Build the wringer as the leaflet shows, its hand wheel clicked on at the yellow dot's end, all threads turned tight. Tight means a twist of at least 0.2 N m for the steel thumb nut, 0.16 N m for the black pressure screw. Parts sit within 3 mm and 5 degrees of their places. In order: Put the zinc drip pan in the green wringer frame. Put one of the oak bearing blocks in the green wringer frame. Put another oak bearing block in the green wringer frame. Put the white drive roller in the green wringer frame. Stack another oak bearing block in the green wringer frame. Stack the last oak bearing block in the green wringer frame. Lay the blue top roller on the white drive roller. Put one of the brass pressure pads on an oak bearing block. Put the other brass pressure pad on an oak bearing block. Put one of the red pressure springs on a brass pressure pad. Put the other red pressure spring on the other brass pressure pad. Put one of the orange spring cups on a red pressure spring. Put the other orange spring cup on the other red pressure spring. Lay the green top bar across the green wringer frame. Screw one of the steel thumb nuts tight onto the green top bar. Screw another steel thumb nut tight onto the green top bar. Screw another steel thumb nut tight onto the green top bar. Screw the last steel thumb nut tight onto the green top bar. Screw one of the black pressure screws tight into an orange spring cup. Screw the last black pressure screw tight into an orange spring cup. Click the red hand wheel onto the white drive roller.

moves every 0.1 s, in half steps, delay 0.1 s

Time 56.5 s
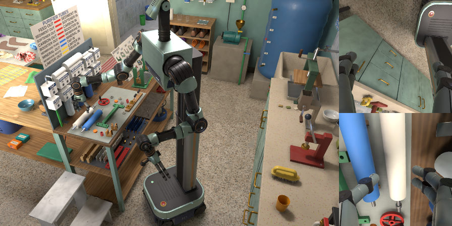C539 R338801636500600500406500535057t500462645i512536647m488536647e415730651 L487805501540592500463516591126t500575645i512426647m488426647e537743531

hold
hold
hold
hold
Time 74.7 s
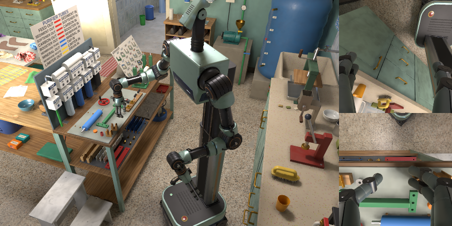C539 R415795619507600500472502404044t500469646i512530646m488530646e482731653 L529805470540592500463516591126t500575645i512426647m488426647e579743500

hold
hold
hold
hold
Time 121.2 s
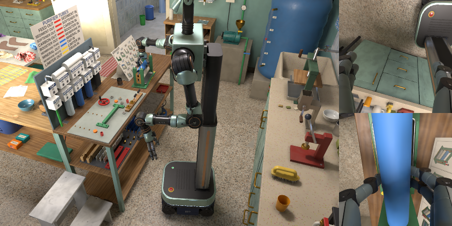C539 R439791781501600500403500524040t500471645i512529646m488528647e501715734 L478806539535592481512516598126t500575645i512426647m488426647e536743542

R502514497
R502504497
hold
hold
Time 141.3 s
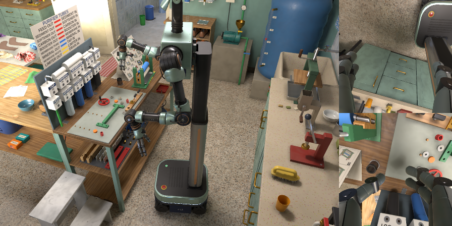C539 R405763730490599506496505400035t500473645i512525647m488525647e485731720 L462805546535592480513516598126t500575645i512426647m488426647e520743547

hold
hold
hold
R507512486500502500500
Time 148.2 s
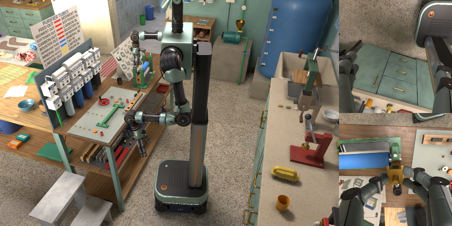C539 R431765751500600500475500403022t500480645i512519647m488520647e511706749 L462806545535592480513516598126t500575645i512426647m488426647e520743547

R502508497
R502528497
R502538497
R502538497
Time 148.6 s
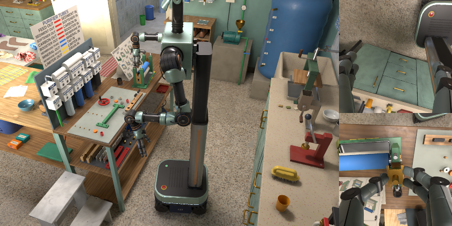C539 R431769751500600500475500403022t500480645i512519647m488520647e511708748 L462806545535592480513516598126t500575645i512426647m488426647e520743547

R502534497
R502532497
R504538498500500500500
R503544499
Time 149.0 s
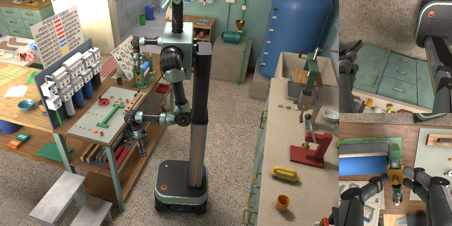C539 R431777751500600500475500403022t500480645i512519647m488520647e511714744 L462806545535592480513516598126t500575645i512426647m488426647e520743547

R501540498
R501528498
R503514499
hold
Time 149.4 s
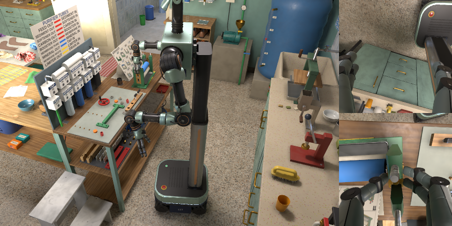C539 R431785751500600499475499403022t500480645i512520647m488520647e510720739 L462806545535592480513516598126t500575645i512426647m488426647e520743547

hold
hold
R501498498t500504499i500496499m500496499
Rt500499500i500499500m500499500
Rt500498500i500502500m500502500
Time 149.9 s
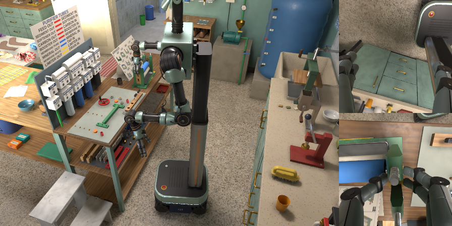C539 R431786751500600500475500403023t500480645i512520647m488520647e510720739 L462806545535592480513516598126t500575645i512426647m488426647e520743547

Rt500498500i500503500m500503500
R503498499t500497500i500504500m500504500
Rt500496500i500504500m500505500
Rm500503500
hold
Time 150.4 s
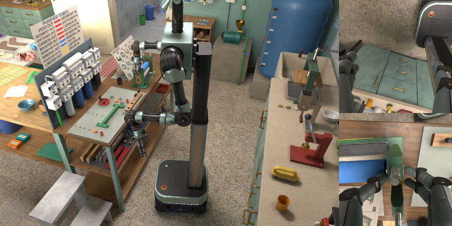C539 R431786751500600500475500403031t500476646i512523647m488524647e510720739 L462806545535592480513516598126t500575645i512426647m488426647e520743547

hold
hold
R501490498
R501476498
R501456498
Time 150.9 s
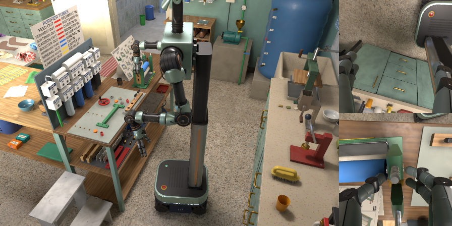C539 R431785751500600500475500403034t500474646i512525647m488525647e510720739 L462806545535592480513516598126t500575645i512426647m488426647e520743547

R504438498
R504432498
R502436497
R502452497
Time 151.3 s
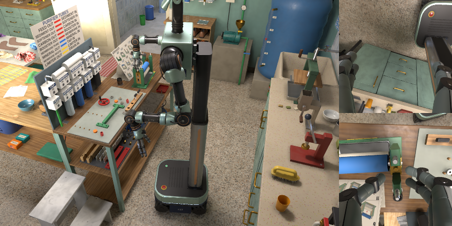C539 R431772751500600500475500403034t500474646i512525647m488525647e511713745 L462806545535592480513516598126t500575645i512426647m488426647e520743547

R501468498
R501484498
hold
hold
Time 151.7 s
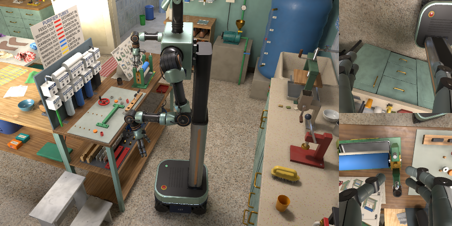C539 R431767751500600500475500403034t500474646i512525647m488525647e511708748 L462806545535592480513516598126t500575645i512426647m488426647e520744547

hold
hold
hold
R502498497
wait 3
B500503502
B500510509
B501521518
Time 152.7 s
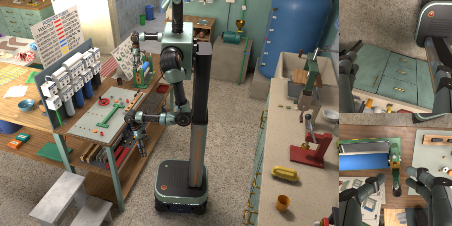C539 R431767751500600500475500403034t500474646i512525647m488525647e511708748 L462805545535592480513516598126t500575645i512426647m488426647e520743547

B501532528
B501542537
B500551545
B500556549
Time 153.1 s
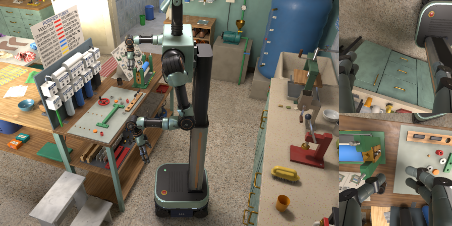C539 R419767731500600499483499401034t500474646i512525647m488525647e499708734 L467805528536592483505516599126t500575645i512426647m488426647e525743533

B500562555
B500566559
B499568560
B499567559
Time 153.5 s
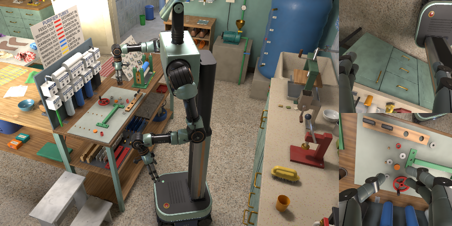C539 R402767686500600499499499400034t500474646i512525647m488525647e479708702 L481805494538592489489516598126t500575645i512426647m488426647e537743509

B500564558
B500560554
R507498507 B500553548
B500547542
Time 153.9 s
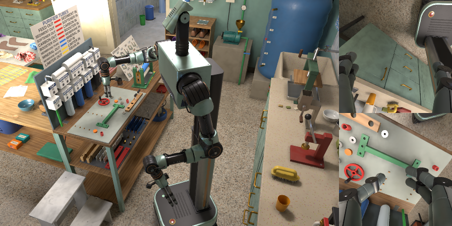C539 R391766634500600500516500401034t500474646i512525647m488525647e465707666 L502806459540592497473515595126t500575645i512426647m488426647e555743485

B500538534
B500528525
B501517515
hold
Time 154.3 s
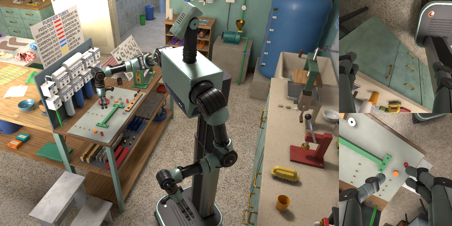C539 R389766604500600500527500404034t500474646i512525647m488525647e459707642 L519806441540592501463515592126t500575645i512426647m488426647e568743472

hold
hold
hold
hold
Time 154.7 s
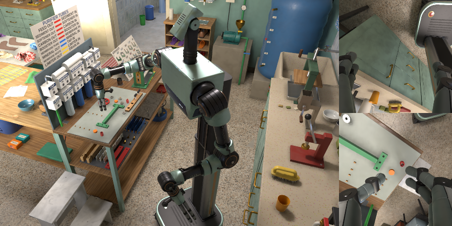C539 R388767602500600500528500404034t500474646i512525647m488525647e458707640 L519805440540592501462516591126t500575645i512426647m488426647e569743471

hold
hold
hold
hold
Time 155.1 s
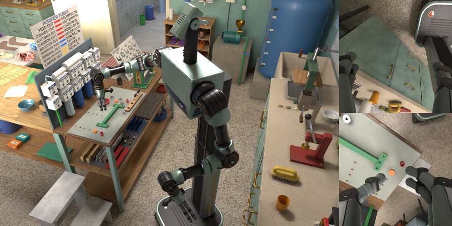C539 R389766601500600500528500404034t500474646i512525647m488525647e458707640 L519806439540592501462516591126t500575645i512426647m488426647e569743471

hold
R498516496t500501500i500499500m500498500
R492538487t500504499i500496499m500496499
R486562481500502500500t500502500i500498500m500498500
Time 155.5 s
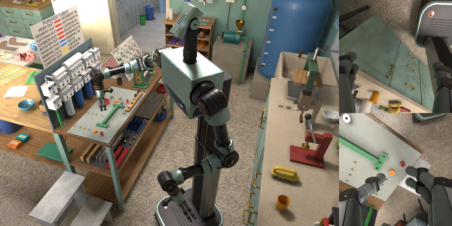C539 R388768602500600499528499404034t500474646i512525647m488525647e459709639 L519805440540592501462516591126t500575645i512426647m488426647e569743471

R481580475t500503499i500497499m500497499
R477590473502502501500t500500501i500500501m500501500
R477594473502504501500i500501500m500501500
R479586477t500499500i500501500m500501500
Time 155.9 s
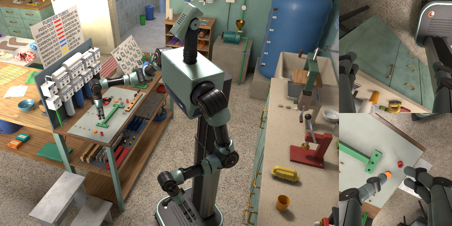C539 R384785597501600499526499404028t500477645i512522646m488522646e458724624 L519806440540592501462516591126t500575645i512426647m488426647e568743471

R483576479
R488550485
R494530491501502503500
R499512497
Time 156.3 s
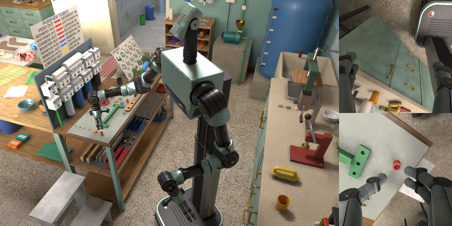C539 R380801592501600500525499403030t500476645i512523646m488523646e456731610 L519806440540592501462516591126t500575645i512426647m488426647e569743471

R503502499
hold
hold
hold
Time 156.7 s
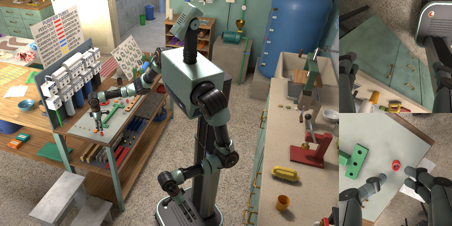C539 R379803592500600500524500403030t500476645i512523646m488523646e456731609 L519806440540592501462516591126t500575645i512426647m488426647e569743471

hold
hold
R502498501
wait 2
R503512499
R504530501
R504540501
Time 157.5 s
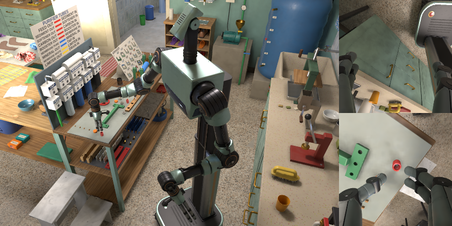C539 R379804592500600500524500403030t500476645i512523646m488523646e456731609 L519806440540592501462516591126t500575645i512426647m488426647e569743471

R504540501
R503532499
R503520499
R503510499
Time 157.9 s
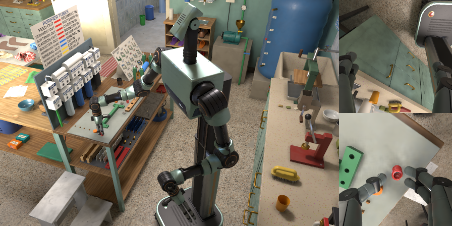C539 R379813592500600500524500403030t500476645i512523646m488523646e455732605 L519806440540592501462516591126t500575645i512426647m488426647e569743471

hold
hold
Rt500503500i500496500m500496500
Rt500504500m500495500
Ri500496500
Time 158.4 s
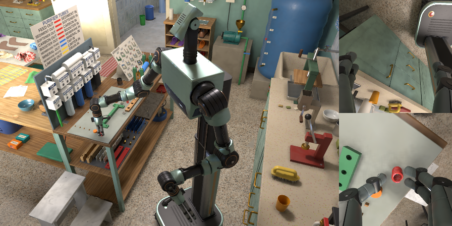C539 R379814592500600500524500403029t500476645i512523646m488523646e455733604 L519806440540592501462516591126t500575645i512426647m488426647e569743471

Rt500504500i500495500m500495500
Rt500504500m500495500
Rt500504500i500496500m500495500
Rt500504500i500495500m500495500
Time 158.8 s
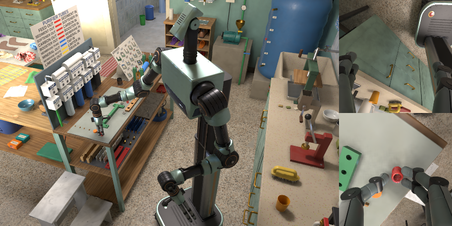C539 R379814592500600500524500403018t500481645i512517646m488517647e455733604 L519806440540592501462516591126t500575645i512426647m488426647e569743471

Rt500504500m500495500
Rt500502500i500495500m500495500
Ri500499499m500499499
Rt500505498i500497498m500497498
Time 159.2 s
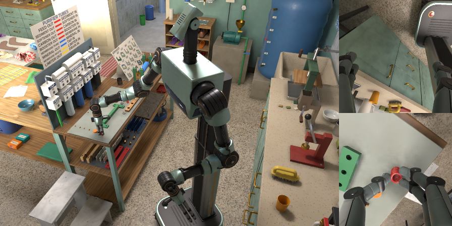C539 R379814592500600500524500403012t500484646i512514647m488513647e455733604 L519806440540592501462516591126t500575645i512426647m488426647e569743471

hold
Rt500506498i500496499m500496499
hold
hold
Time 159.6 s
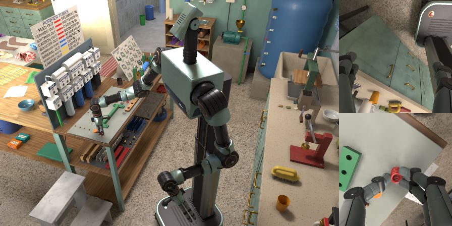C539 R379814592500600500524500403011t500485645i512514646m488513646e455733604 L519806440540592501462516591126t500575645i512426647m488426647e569743471

R503484499500506500500
R501472503500518500500m500495498
R498466518502542501500
R495464533502566501500
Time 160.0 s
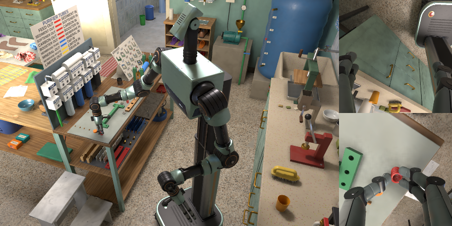C539 R379812592500600500518500402011t500485645i512514647m488513647e455732606 L519806440540592501462516591126t500575645i512426647m488426647e569743471

R492456552500580500500
R489450567500586500500
R488446579501588498500
R489444584501586498500
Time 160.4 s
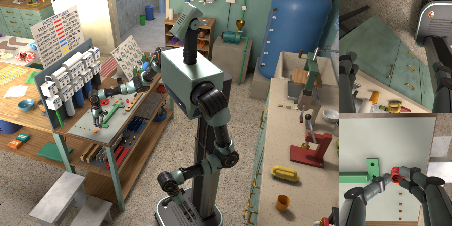C539 R377803603500600501463501407011t500485645i512514647m488512647e455728614 L519806440540592501462516591126t500575645i512426647m488426647e569743471

R491442583500586500500
R492442581500588500500
R490440580501588498500
R491438575503588499500
